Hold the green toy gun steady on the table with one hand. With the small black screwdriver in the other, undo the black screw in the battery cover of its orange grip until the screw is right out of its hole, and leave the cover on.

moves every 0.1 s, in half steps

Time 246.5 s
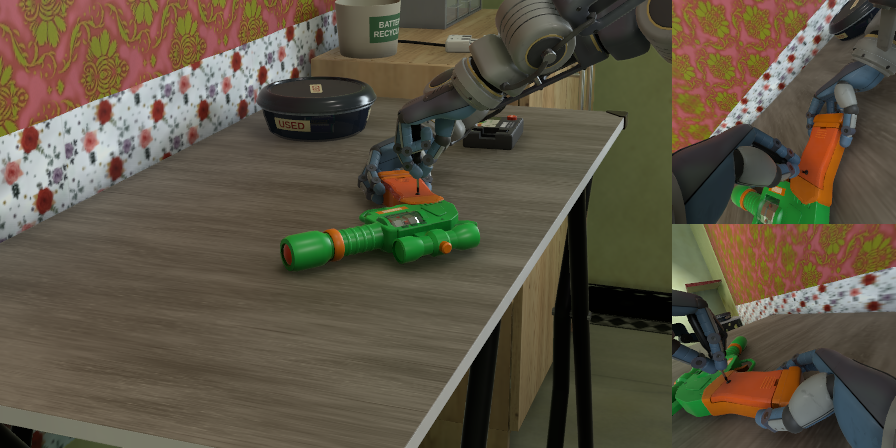C519 R515605586509545411400500490042t512510605i520565605m505565606r491536547e606555603 L521592569487599509596515478000t512463604i520457606m505460604r492464547e618510537

L506540500496450496500e564608616
L506538500496448496500e558628604
L506538500496448496500
L506538500496460498500
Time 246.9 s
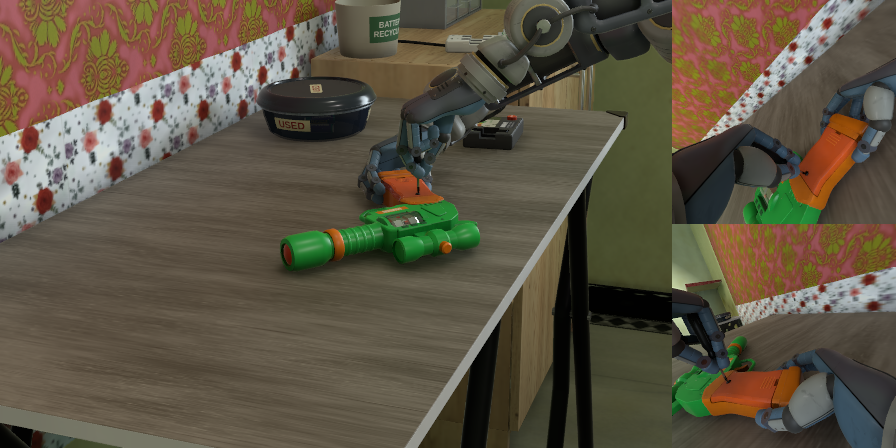C519 R515605586509545411400500490042t512510605i520565605m505565606r491536547e606555603 L520592569485599503598514513000t512464604i520458605m505460604r492464547e631531557

L506536498498480498500
hold
L506538496498498496500
hold
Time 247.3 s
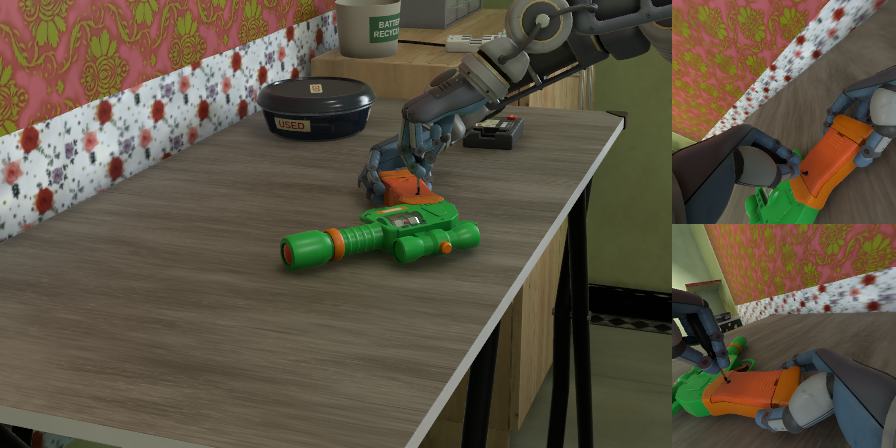C519 R515605586509545411400500490042t512510605i520565605m505565606r491536547e606555603 L521592570484599502597515518000t512463604i520458605m505460604r492464547e633536560

L506536498
L504528498
L502516498500500498500
L502508498502500500500
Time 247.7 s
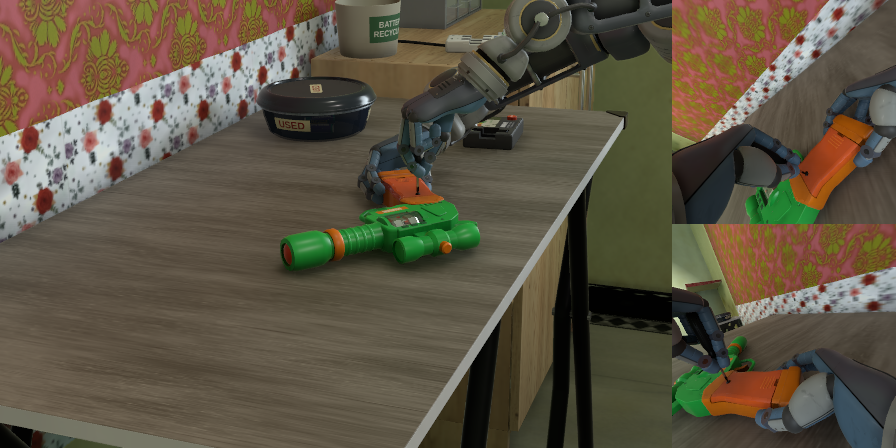C519 R515605586509545411400500490042t512510605i520565605m505565605r491536547e606555603 L520592570485599502597515518000t512463604i520457606m505460604r492464547e633536560

L502500500502498502500
L502494500i498506498m499503498
L502488500
L502486498500516500500t501494498i498505498m500502498
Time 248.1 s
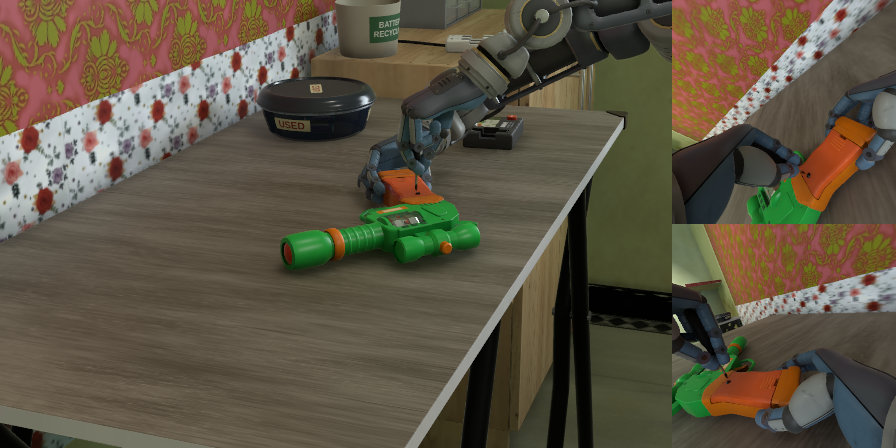C519 R515605586509545411400500490042t512510605i520565605m505565605r491536547e606555603 L520591570484599503597515517000t512462604i520456606m505459605r492464547e633535560

L502492498500538500500i499506498
L502496494500548500500r500501501
L502498496500548500500e446402418
L502498496500548500500
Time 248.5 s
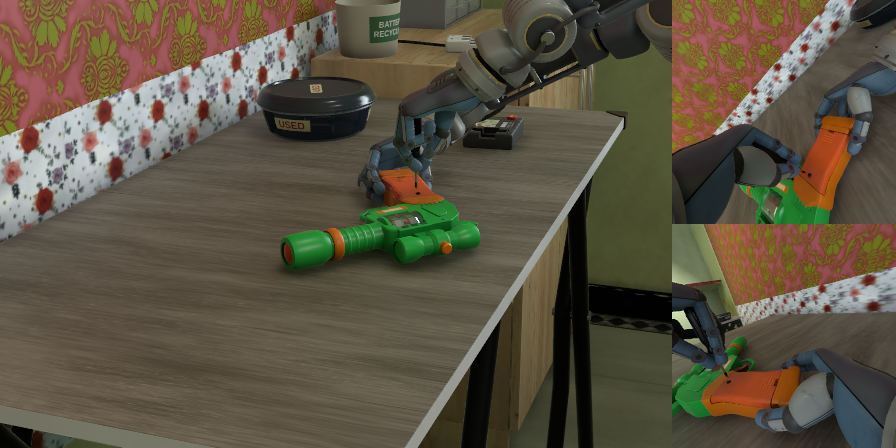C519 R515605586509545411400500490042t512510605i520565605m505565605r491536547e606555603 L520590569486599508597515483000t513463604i521456606m505459604r492464548e626516547

L502498496500546500500e428428391
L502496498500548500500t501493498m499503499e428450391
L504498500500552500500t501494498e429472399
L502496500502554500500t501493498
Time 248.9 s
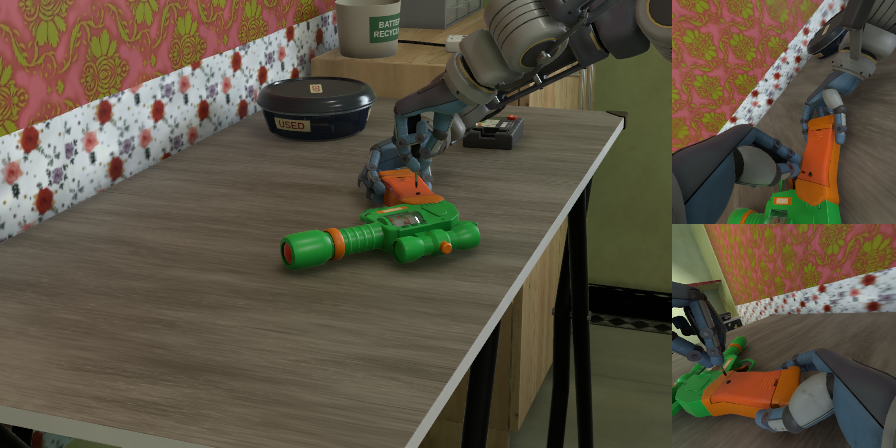C519 R515605586509545411400500490042t512510605i520565605m505565605r491536547e606555603 L521590569490599512585515449000t512463604i521456606m505459605r492465548e611504524

L502498500502556500500t501494498i497506497
L500498498500568500500t501493497m500503498
L500500498500584500500t501494498r500499499
R502498500t502516498 L500500496500586500500t502493497e440556478
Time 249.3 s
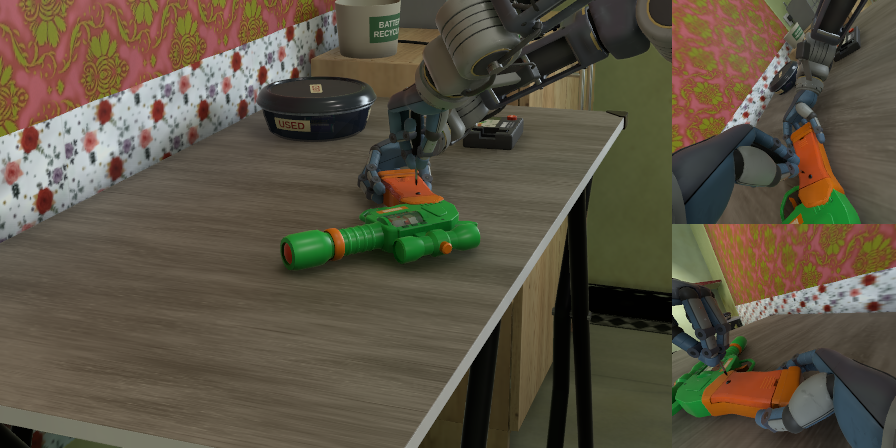C519 R515605586509545411400500490042t512510605i520565605m505565605r491536547e606555603 L520590569498599516545515412000t512462604i520457605m505459605r492464548e599508512

L498500496500578500500t502491497m500504498
L500502498500564500500t501494498i499504499m500502499
L500502496500550498500
L502500498500532498500m500503498r500501501
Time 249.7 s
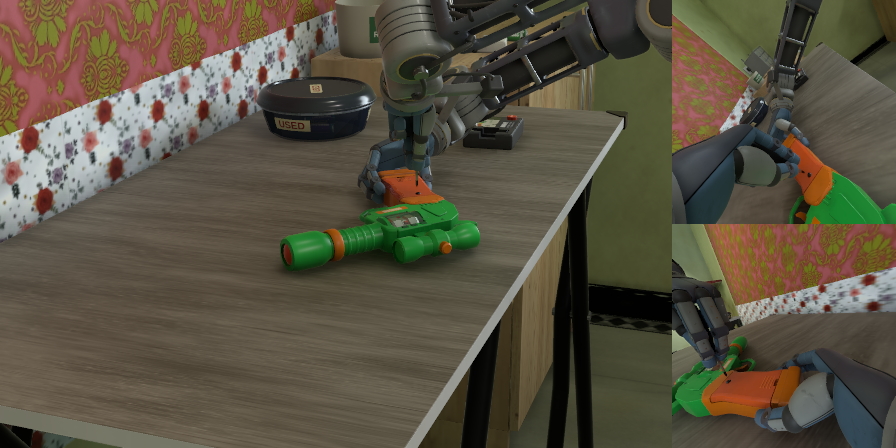C519 R515605586509545411400500490042t513510605i520565605m505565605r491536547e606555603 L520590568504599515506515401000t512462604i520456606m505458605r492464547e588521510

L502498498502516500500
L502498500502506500500
L502498500500502500500
hold
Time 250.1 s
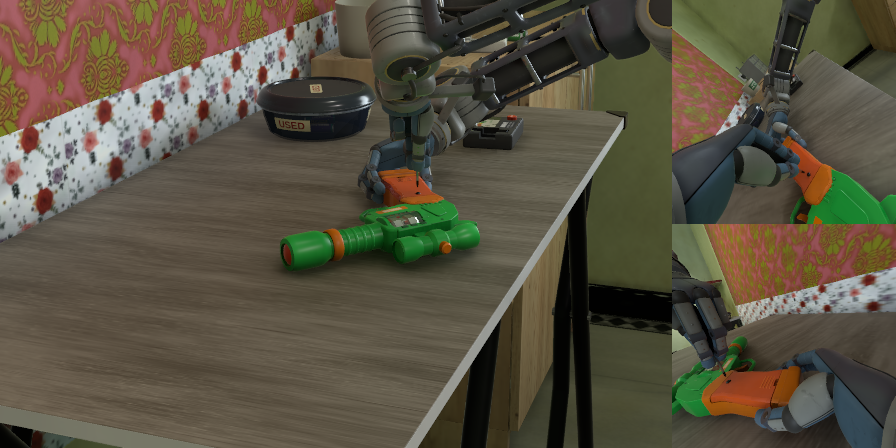C519 R515605586509545411400500490042t513510605i520565605m505565605r491536547e606555603 L520590568506599515498516401000t512462604i520456606m505459605r492465548e587524510

R502498498
hold
L502502498
L502504498502500498500
L502504498
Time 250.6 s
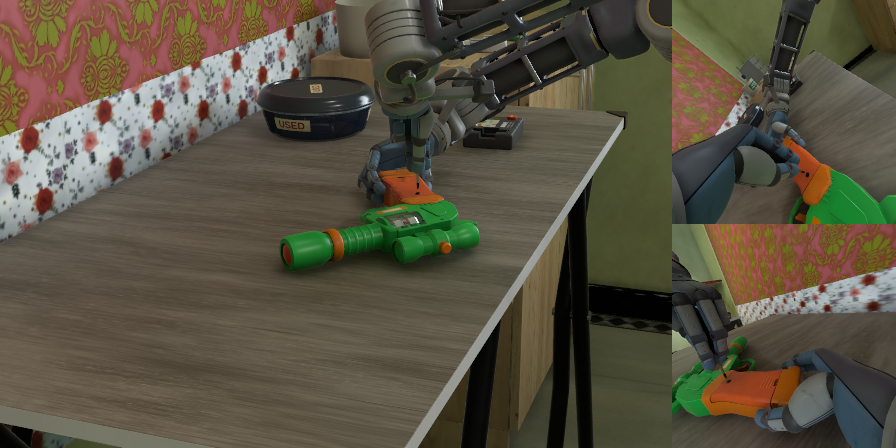C519 R515605586509545411400500490042t513510605i520565605m505565605r491536547e606555603 L520591568507598516498516401000t512462604i520456606m505459605r492465548e586524509

Rt500517498 L502504500
L502504500
L502506500
L502504498
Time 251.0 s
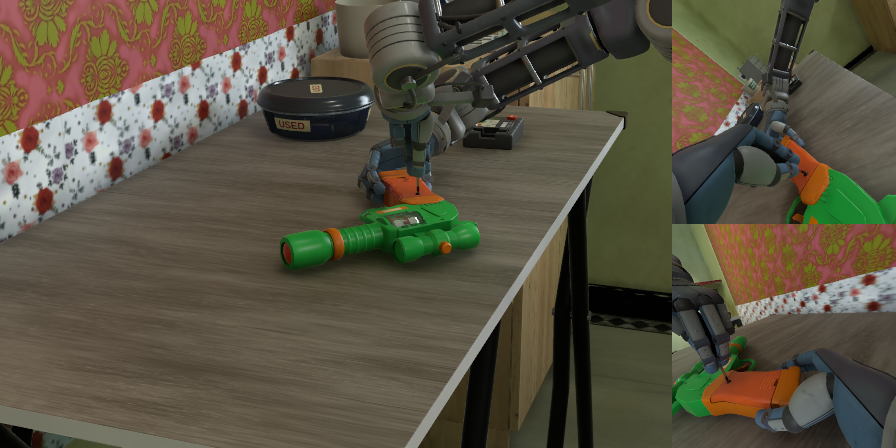C519 R515605586509545411400500490042t512510605i520565605m505565605r491536547e606555603 L520592568507598516498516401000t512462604i520456606m505459605r492465548e586525509

L502502498498500500500
Lt501493497i498506497
Lt501492497i498507497m500504498r500499499
Rt501516498 Lt501491497
L502506498
L502512496
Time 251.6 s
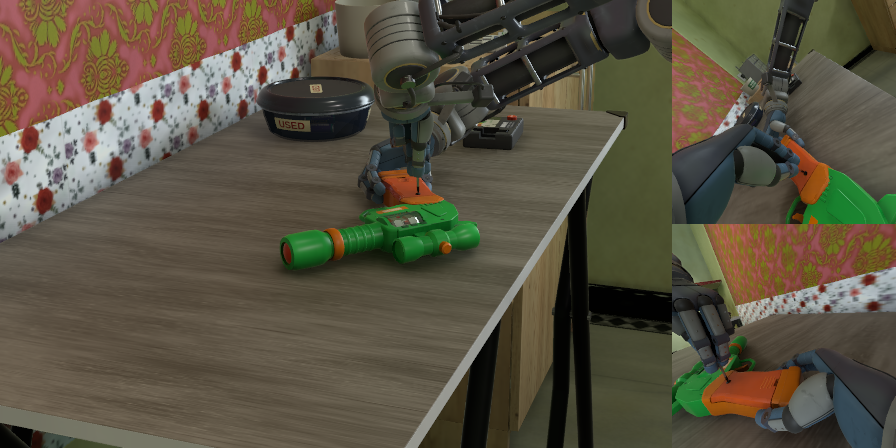C519 R515605586509545411400500490042t512510605i520565605m505565605r491536547e606555603 L520592568507599516498516401000t512462604i520457605m505459605r492464547e586525510

L504520496498500498500i499506498
L506530496
L506534496496482498500
L508536495496462498500
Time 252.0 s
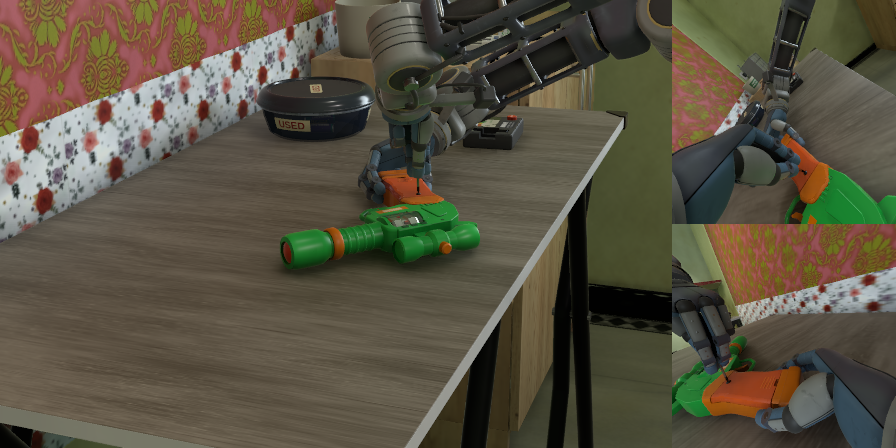C519 R515605586509545411400500490042t512510605i520565605m505565605r491536547e606555603 L520592568506599516503516401000t512462604i521457605m505459605r492464547e587523509

L510538497496452496500e529460514
L510538497496448496500
L508538497496446498500
L510538497496446498500
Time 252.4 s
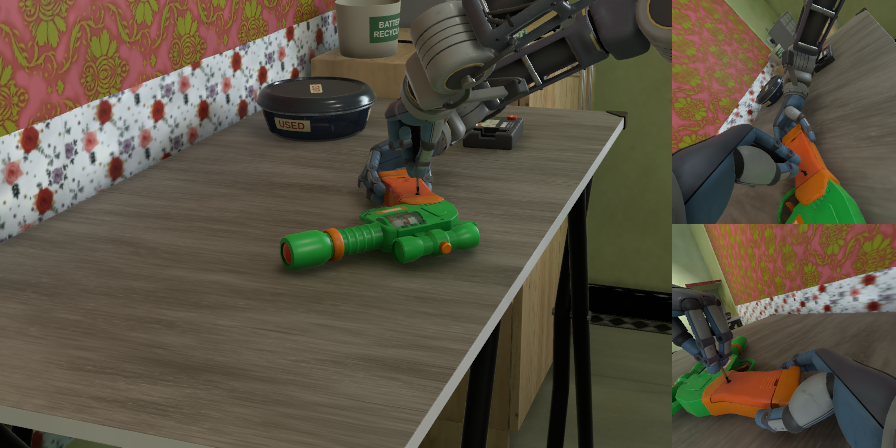C519 R515605586509545411400500490042t512510605i520565605m505565605r491536547e606555603 L520592569500598517540516410000t512462604i520458605m505459604r492464547e595512511

L510538497496448496500
L510538497496450496500
L508538497496464496500
L508538497
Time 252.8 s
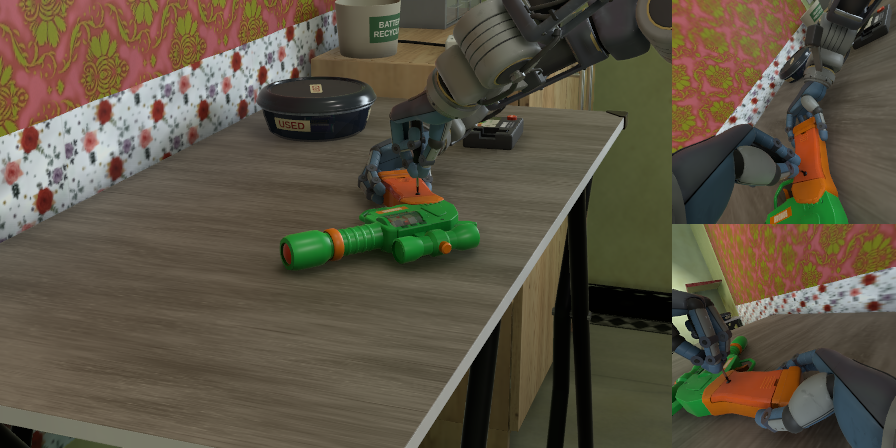C519 R515605586509545411400500490042t512510605i520565605m505565605r491536547e606555603 L521592569494599516568516428000t512462604i520458605m505459604r492464547e601506513

hold
hold
L508538497496478496500
L508538497496456496500
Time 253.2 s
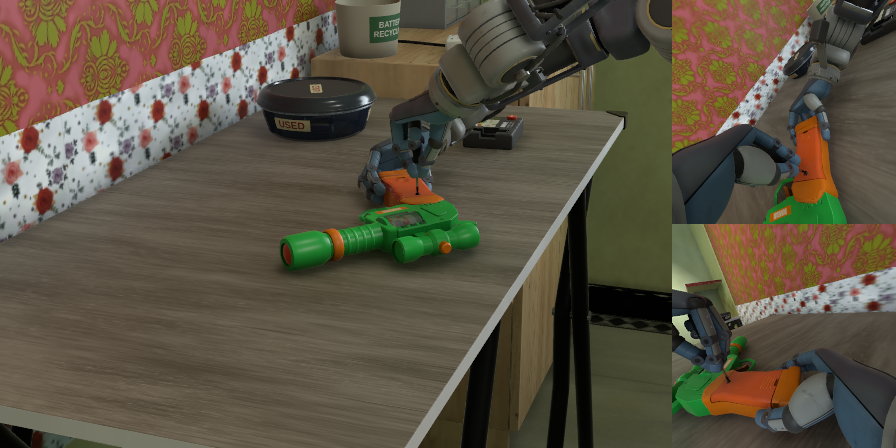C519 R515605586509545411400500490042t512510605i520565605m505565605r491536547e606555603 L521592569493599515573516433000t512462604i520458605m505459604r492464547e602505514

L508538497496448496500e525508546
L508540497496448496500e540520577
L506542498496450496500e554536604
L506542498496454496500e561556618
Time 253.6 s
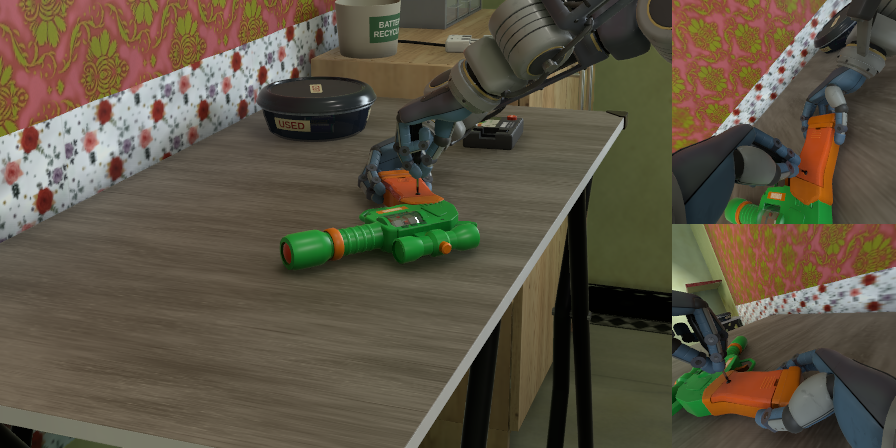C519 R515605586509545411400500490042t512510605i520565605m505565605r491536547e606555603 L521592569488599512592515465000t512462604i521458605m505459604r492464547e613506529

L506542500496456496500e567580624
L506542498496454496500e567604622
L506540498496450496500e562622610
L506540500496448496500e549634591
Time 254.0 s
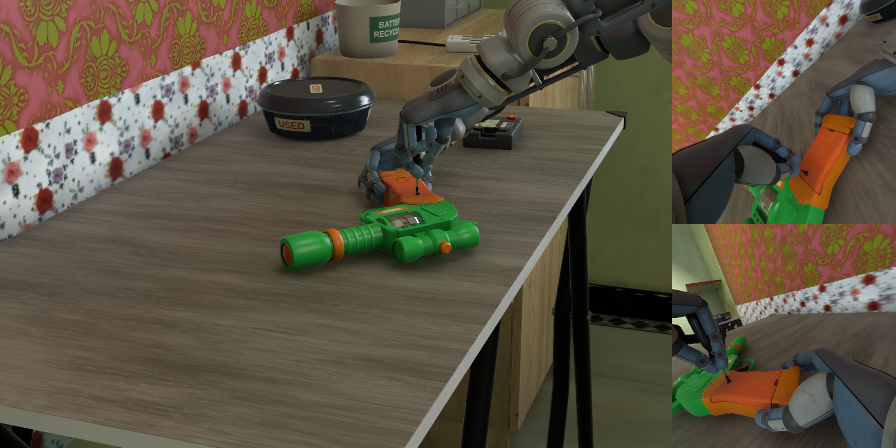C519 R515605586509545411400500490042t512510605i520565605m505565605r491536547e606555603 L520592569485599507599515498000t512463605i520458605m505459604r492464547e629523552

L506538500496454496500e531622564
L506538498496474496500
hold
hold
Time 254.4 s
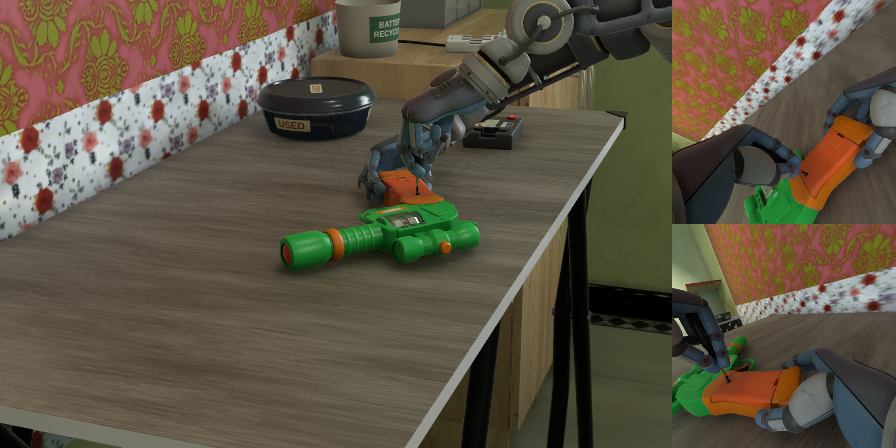C519 R515605586509545411400500490042t512510605i520565605m505565605r491536547e606555603 L520592570484599503597515518000t512463604i520458605m505460604r492464547e633536560

hold
L504524496500498498500
L502512498500498500500
L502504498
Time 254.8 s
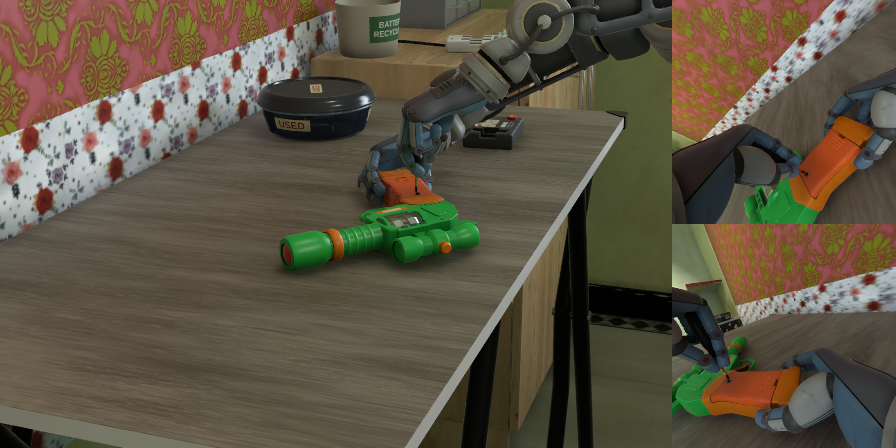C519 R515605586509545411400500490042t513510605i520565605m505565605r491536547e606555603 L520592570483599503597516519000t512462604i520458605m505459604r492464547e633536560

L502498500500500500500
L502492500
L502488498500504502500
L500488496500524500500t502494498i498504499m500503499
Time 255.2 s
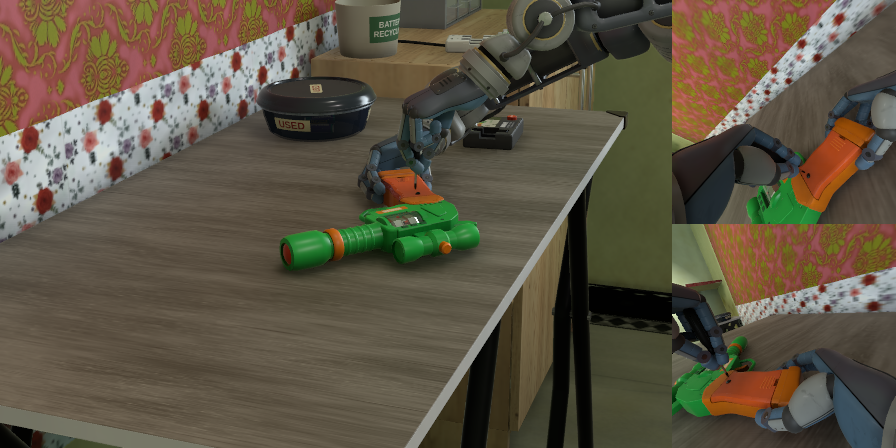C519 R515605586509545411400500490042t513510605i520565605m505565605r491536547e606555603 L520591570483599504598516515000t512462604i521458605m505459605r492464547e634535560

L500492496500544500500
L502496496500548500500t502493498i498505498
L504498498500546500500m499503498r500501501
L502498496500546500500e428418395
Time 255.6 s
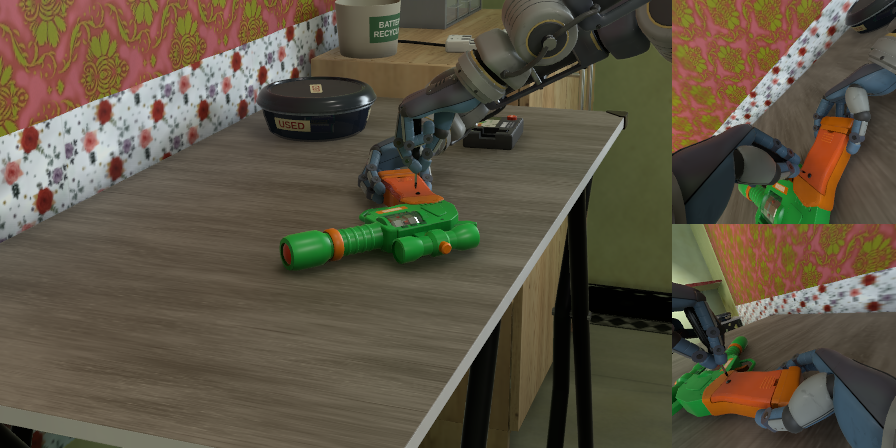C519 R515605586509545411400500490042t513510605i520565605m505565605r491536547e606555603 L520590569486599509597516480000t512463605i520457606m505459605r492464547e624514544

L502498498500546500500t501492497i498506498
L504498500500548500500t501492497m500504498
L504496500500552500500t501491496i498507497m500505497r500499499
L502496500502554500500e445496426
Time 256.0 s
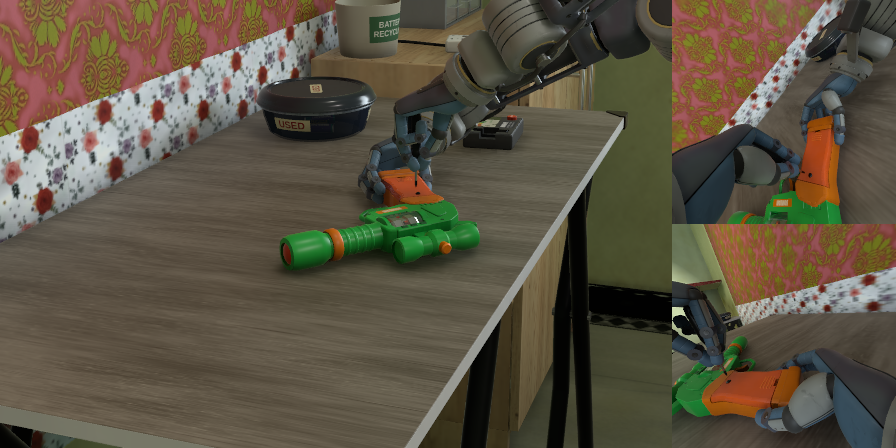C519 R515605586509545411400500490042t513510605i520565605m505565605r491536547e606555603 L520590569490599514583516447000t512462604i520457606m505459605r492464548e609503520

L500498500502556500500
L500500498500570500500t501492497i498505498m500504498
R502498500 L500500496500584500500t501494498m500503498
L500502496500584498500t501492498
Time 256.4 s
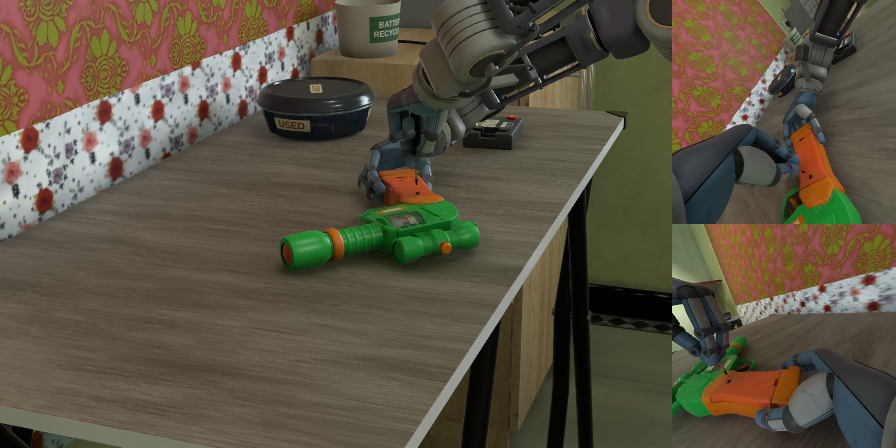C519 R515605586509545411400500490042t513510605i520565605m505565605r491536547e606555603 L520590569498598517543516411000t512463604i520457605m505459605r492464547e598508511

L500502496500576498500t502491497m499504498
L500500496500562500500t502492497
L502498498500546500500t501494497m500504498
L502498500500528498500t501495498
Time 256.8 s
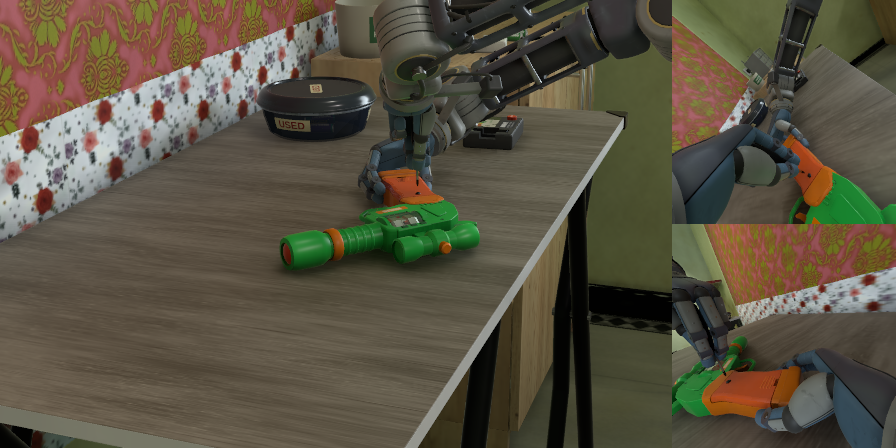C519 R515605586509545411400500490042t513510605i520565605m505565605r491536547e606555603 L520590568505599516505516401000t512462604i520457605m505459605r492464547e588521509

L502500498500514498500r500501501
L502500498502506500500i499505498
hold
R500498498 L502498500500500500500
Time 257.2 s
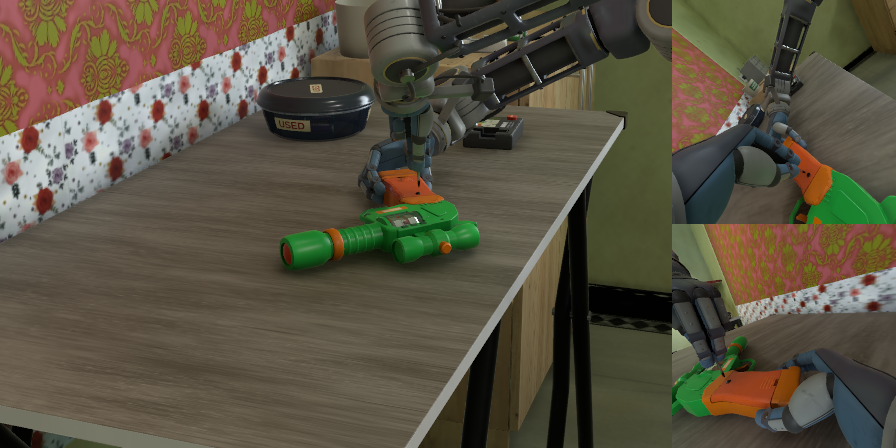C519 R515605586509545411400500490042t513510605i520565605m505565605r491536547e606555603 L520590568507598516498516401000t512463604i520458605m506459605r492464548e586524509

hold
hold
L500502500500500502500
L500504500502500504500
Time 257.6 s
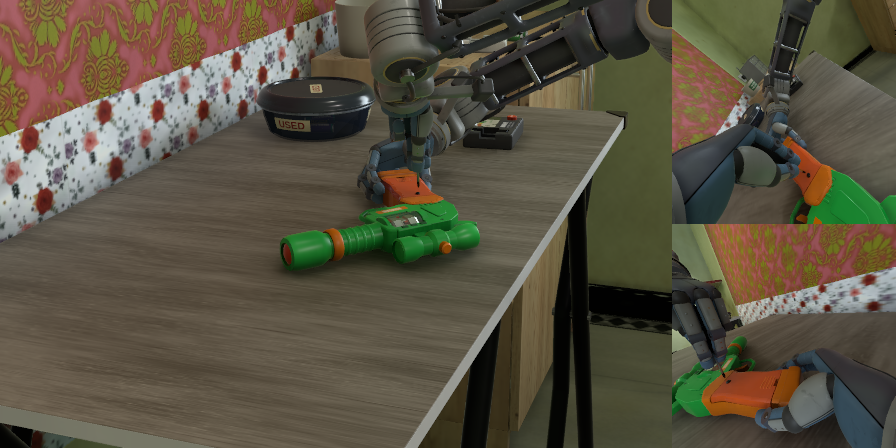C519 R515605586509545411400500490042t513510605i520565605m505565605r491536547e606555603 L520590568506599516498516401000t512463604i520458605m506459605r492465548e586524509

L502504500502498504500i499503499
L500504498
L502506500
R502498500 L502506500
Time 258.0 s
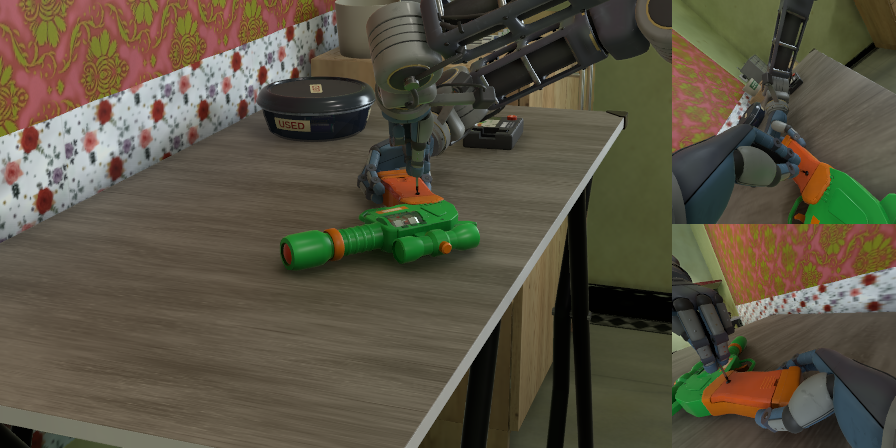C519 R515605586509545411400500490042t512510605i520565605m505565605r491536547e606555603 L520592568505598517498517401000t512463604i521457605m506459605r492465548e586524509

hold
Lt501493497i498505498m499504497
Lt501492497m499505497
Lt501491497r500499499
L502502498i498505498
L504508498
L504514498498500500500
L504522498
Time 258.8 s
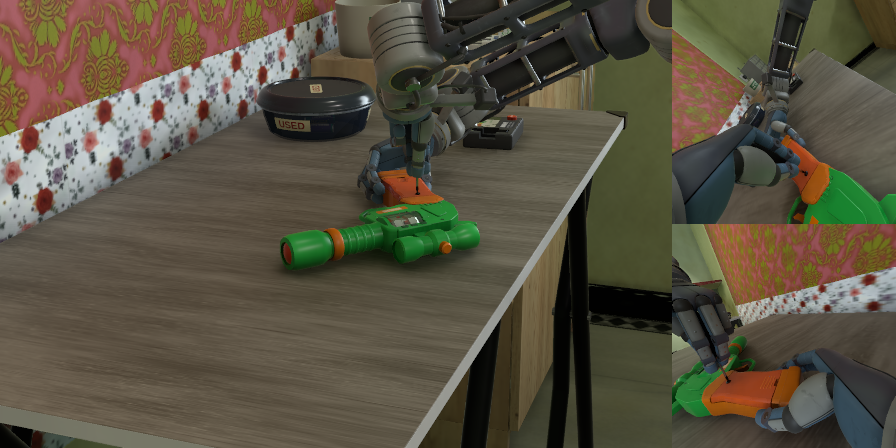C519 R515605586509545411400500490042t512510605i520565605m505565605r491536547e606555603 L520592568504598517498517401000t512462604i520458605m505459604r492464547e586524509

L506528498496498500500
L508534495496480498500t502490496m500503498
L508536497496460498500
L508536497496450498500e529462514
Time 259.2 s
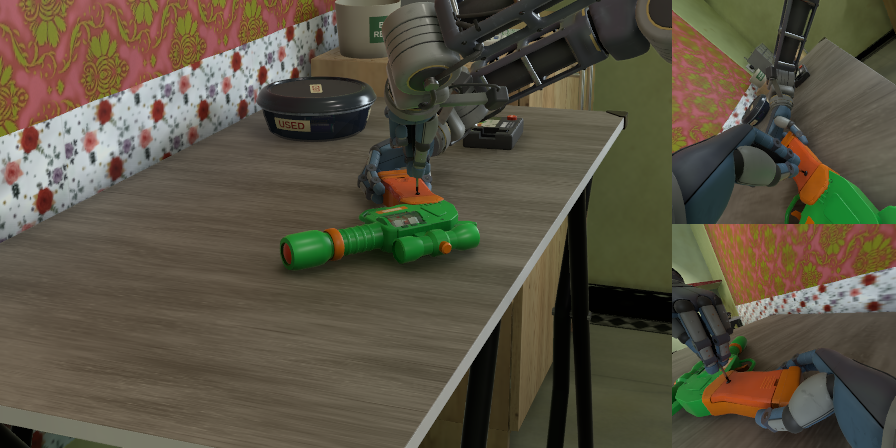C519 R515605586509545411400500490042t512510605i520565605m505565605r491536547e606555603 L520592569501599517513517402000t512462604i520458605m505459604r492464547e589518509

L508536497496448496500
L508536497496446496500
L508536497496446498500
L510536497496448498500
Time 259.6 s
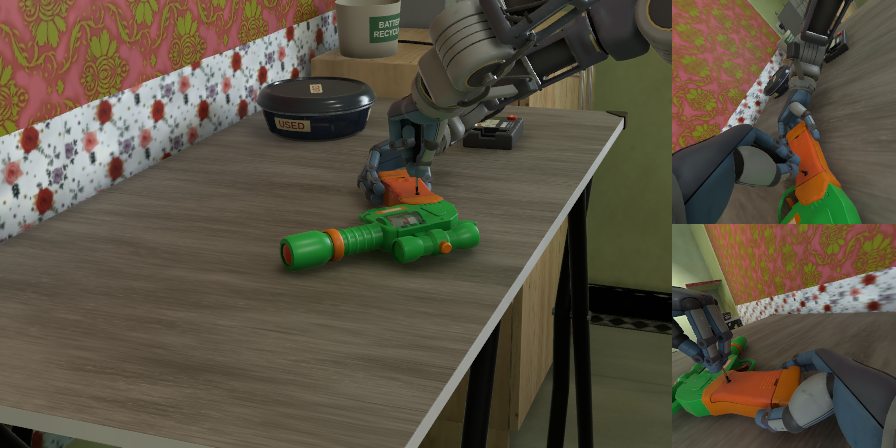C519 R515605586509545411400500490042t513510605i520565605m505565605r491536547e606555602 L520592569495599516550516415000t512462604i520458605m506459604r492464547e597509511

L510536497496452496500
L508536497498468496500
hold
hold
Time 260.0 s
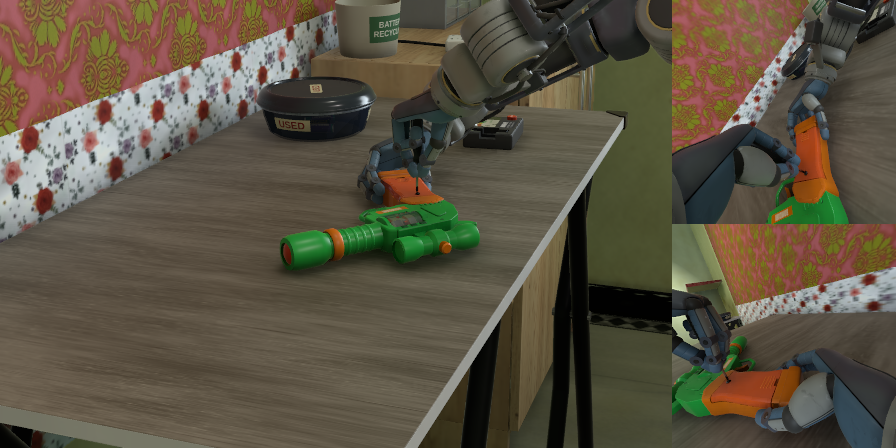C519 R515605586509545411400500490042t512510605i520565605m505565605r491536547e606555603 L521592569491599514568516429000t512462604i520458605m506459604r492464547e601505513

hold
Le484516495
Le477516484
Le474518478
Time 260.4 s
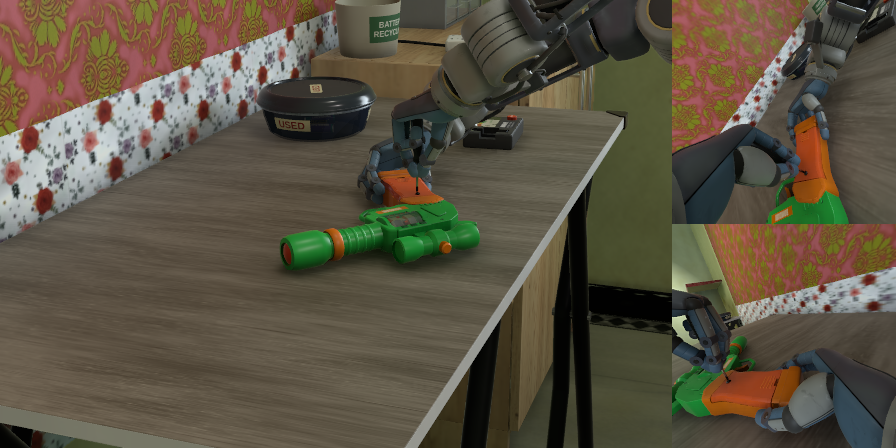C519 R515605586509545411400500490042t512510605i520565605m505565605r491536547e606555603 L521592569491599514568516429000t512462604i520458605m506459604r492464547e600505511

Le474518478
L506536496498490496500e481514485
L506538498498470496500e499508512
L506538500496456496500e519506547
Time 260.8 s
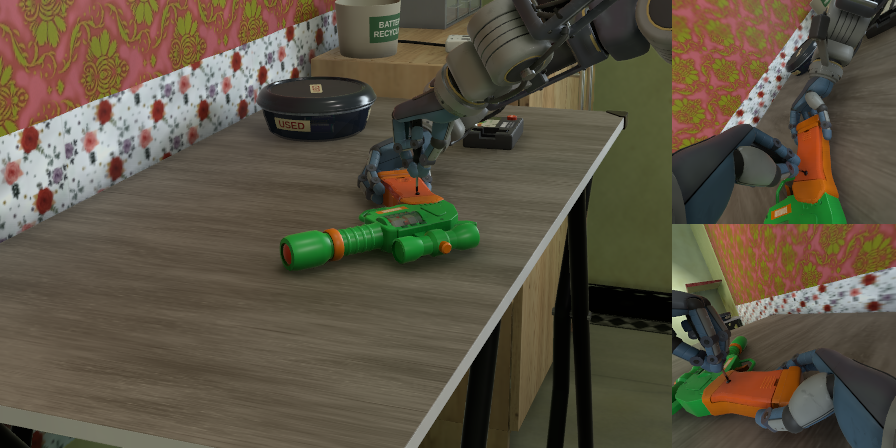C519 R515605586509545411400500490042t512510605i520565605m505565605r491536547e606555603 L521592569490599514575517436000t512462604i520458605m506459604r492464547e600504509

L508538499496454496500
L506540498498456496500
L506540498498458496500
L506540498496460496500e565556628
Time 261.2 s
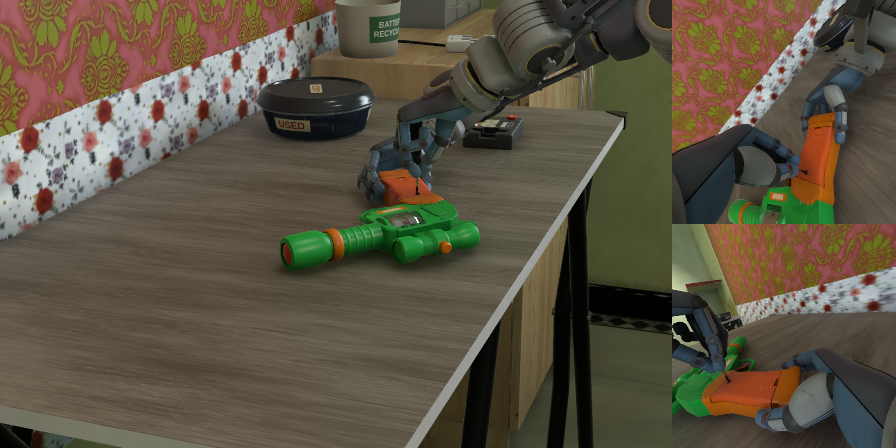C519 R515605586509545411400500490042t512510605i520565605m505565605r491536547e606555603 L521592569486599510592516464000t512462604i520458605m506459604r492464547e613505528

L504540498496460496500e565576624
L504540498496456496500e565598618
L504538498496450496500e560616606
L504538498496448496500e549628591
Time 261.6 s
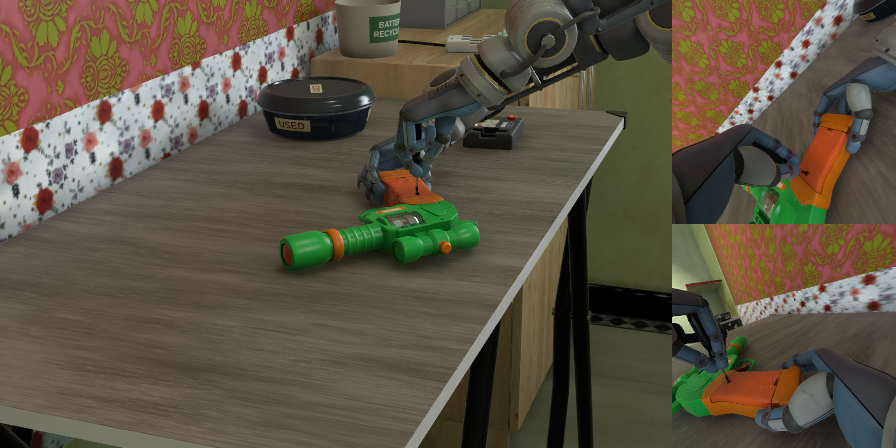C519 R515605586509545411400500490042t512510605i520565605m505565606r491536547e606556602 L520592569484599505599516495000t512463604i520458605m506459604r492464547e628521551

L506538498496450496500
L506536498498468496500
L506536496498486498500
hold
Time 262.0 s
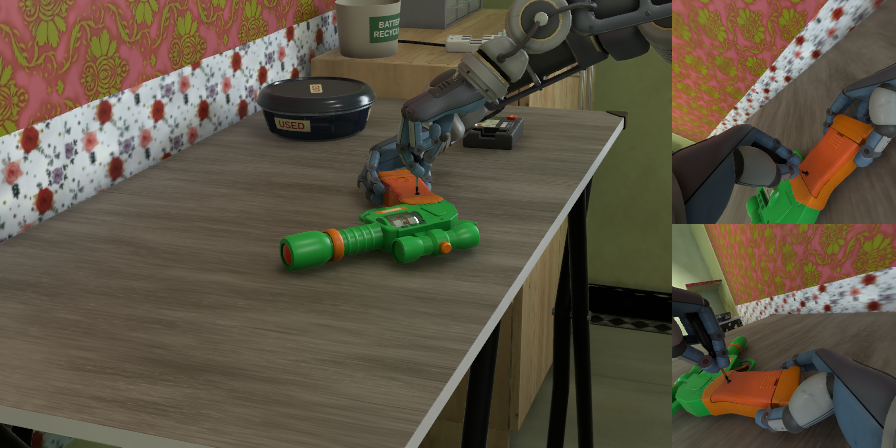C519 R515605586509545411400500490042t512510605i520565605m505565606r491536547e606555603 L520592570484599500597516518000t512463604i520458605m506459604r492464547e633536560

L506536494498498496500
L504534496
L504524496
L502512498500500498500
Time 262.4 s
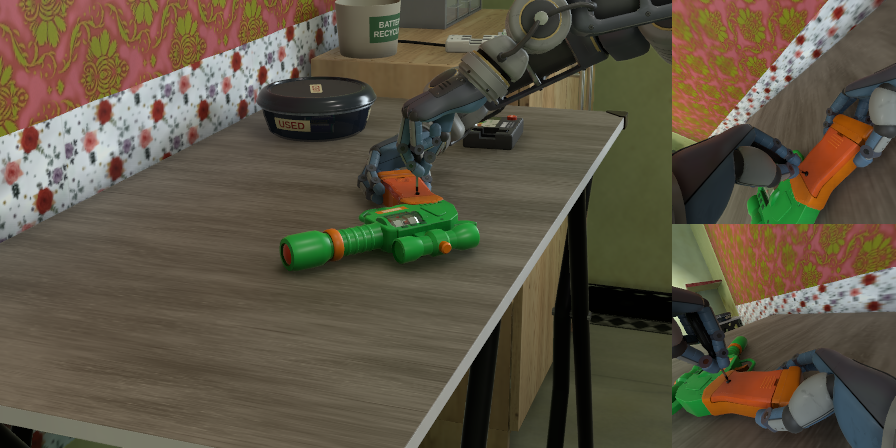C519 R515605586509545411400500490042t512510605i520565605m505565606r491536547e606555603 L521592570484599500597516518000t512463604i520458605m506459604r492464547e633536560

L500504498500500502500
L502496500
L502492500
L502488498502504500500t502492497m499504498
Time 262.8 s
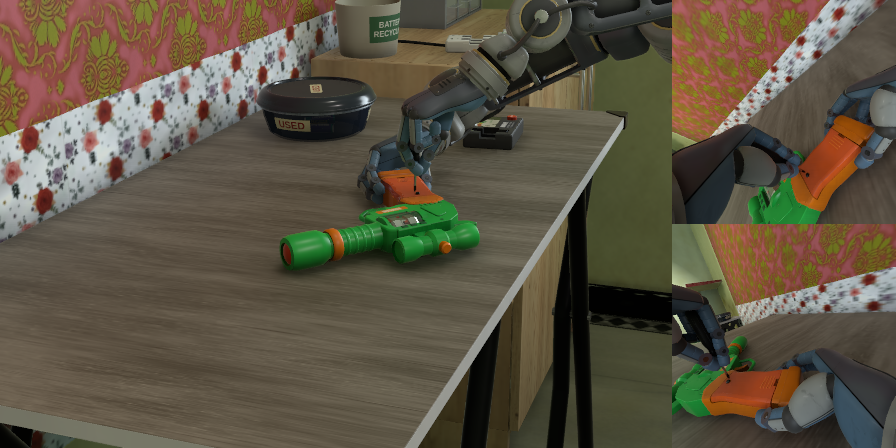C519 R515605586509545411400500490042t513510605i520565605m505565606r491536547e606555603 L520591570483599500597517518000t512462604i520457605m506458605r492464547e633536560

L502488496502522500500t502494498i499504499m499503499
L502492494500544500500r500501501
L502496494500550500500
L502498496500548500500t501493498i498506498m500504498
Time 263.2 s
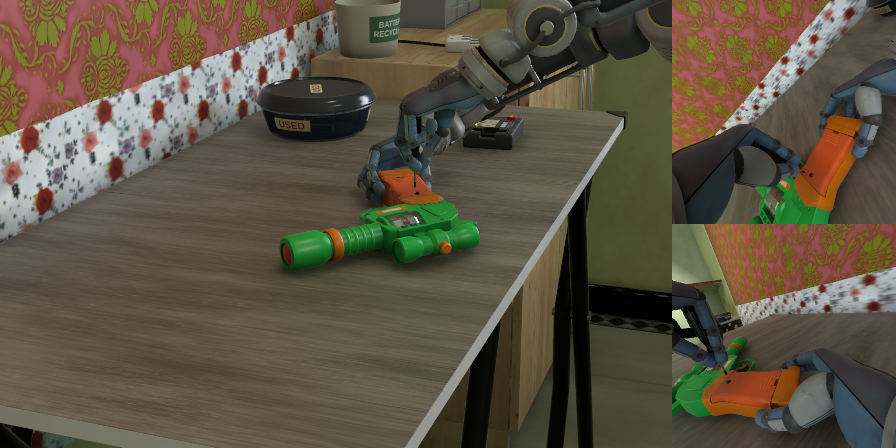C519 R515605586509545411400500490042t513510605i520565605m505565606r491536547e606555603 L520590569484599505598516492000t512463604i521456606m505458605r492464548e628518549

R502498498 L502498498500548500500e428418393
L502498498500548500500e424438387
L502498500500550500500t502491497e424460387
L502496500500552500500i498507497r500499499e431478399
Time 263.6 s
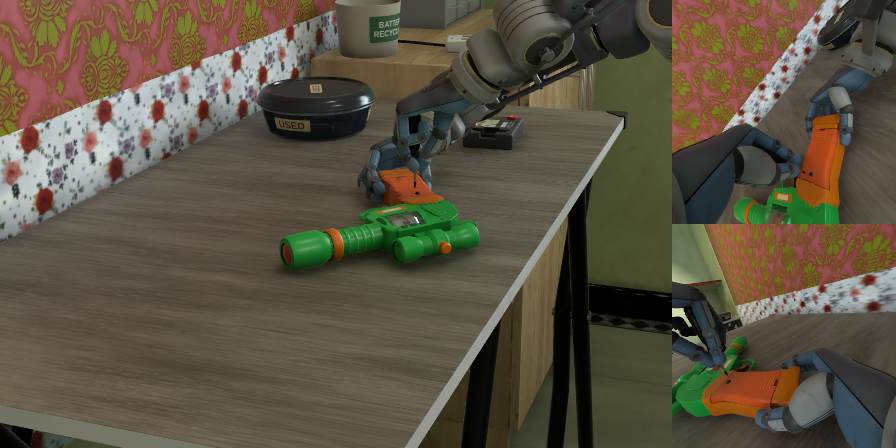C519 R515605586509545411400500490042t513510605i520565605m505565606r491536547e606555603 L520590569487599510589516458000t512463604i521456606m505459605r492465548e612504526

R502498500 L502496500500552500500t502490496
L502498500502556500500m499504497
L502502498502572500500t502492497i498505498m499504498
L500500496500584500500t501494498e446544472
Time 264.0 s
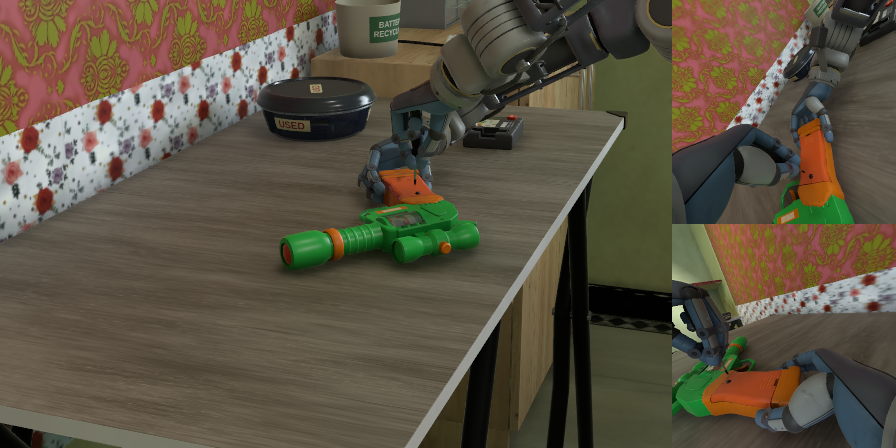C519 R515605586509545411400500490042t513510605i520565605m505565605r491536547e606555603 L520590569492598515562517423000t512462604i520458605m505458605r492464547e600505511

L500500496500584500500t502493497
L500502498500576498500t502493498
L500500496500560498500t502492497
L502500498500544500500t502494498
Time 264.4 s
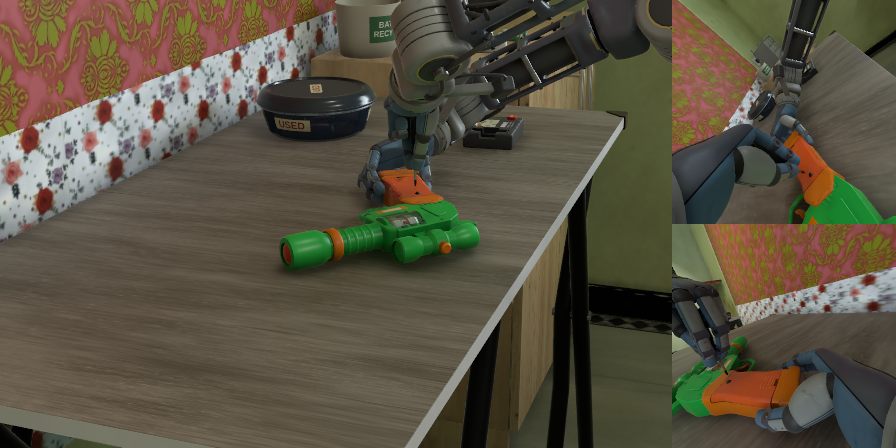C519 R515605586509545411400500490042t513510605i520565605m505565606r491536547e606555603 L520590569501599517511516402000t511462604i520457605m505459605r492464547e590518508

L502500500500528500500r500501501
L502500500500514500500
hold
hold
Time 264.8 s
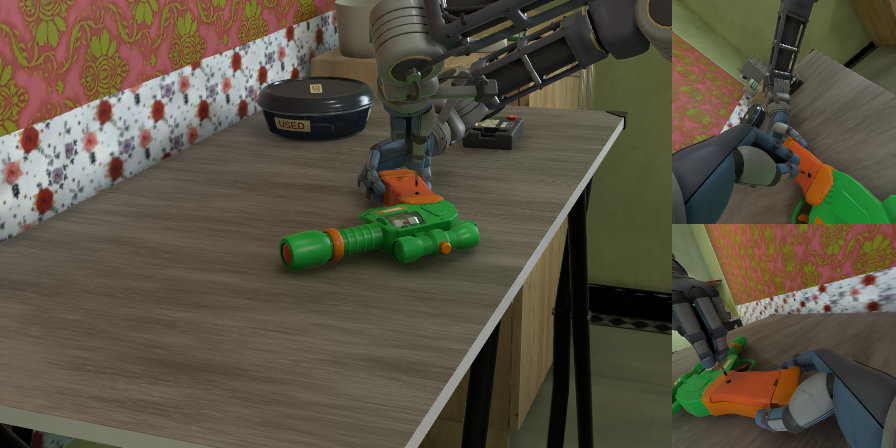C519 R515605586509545411400500490042t513510605i520565605m505565606r491536547e606555603 L520590568503599516498516401000t511463604i520458605m505459605r492464548e587523508

R502498498 L502498500500500498500
L502500498500500496500
L500504498500500494500
L500506498
